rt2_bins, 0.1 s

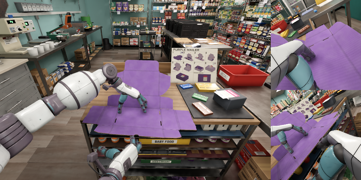R 593 75 17, 79 41 -46, 43 -90 -7, 119, tips 22 -14 152, 29 129 154, 6 130 154. L 809 18 24, -11 -4 -99, -6 100 -3, 119, tips 21 12 152, 30 -130 154, 5 -127 154. Base. Head 0 31. Camera 223 -1 514, 85 0 -52, 0 -100 0

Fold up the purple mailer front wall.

0 132 127 139 127 128 128 0 128 128 128 128 128 128 128 128 128 128 128 128 128 128 128 31 128 128 128 128 128 128 129 127 128 128 128 128 128 128
